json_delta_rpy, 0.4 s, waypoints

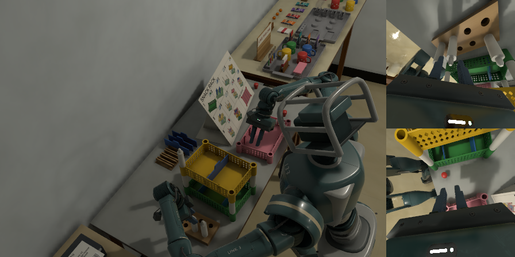R 338 -173 166, 5 49 -87, 99 -10 0, 20. L 403 241 122, -27 -27 -92, 71 -70 -1, 34. Base. Camera -75 789 1291, 43 -57 -70, -85 -52 -10

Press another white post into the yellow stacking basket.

{"right": {"position": {"x": 0.3, "y": 0.2, "z": -0.5}, "rotation": {"roll": 0.4, "pitch": -0.3, "yaw": -0.5}}, "left": {"position": {"x": 0.0, "y": 0.0, "z": -32.0}, "rotation": {"roll": 0.5, "pitch": -0.3, "yaw": -0.4}}, "base": {"forward": 0.4, "left": 0.0, "turn_left": 0.0}}
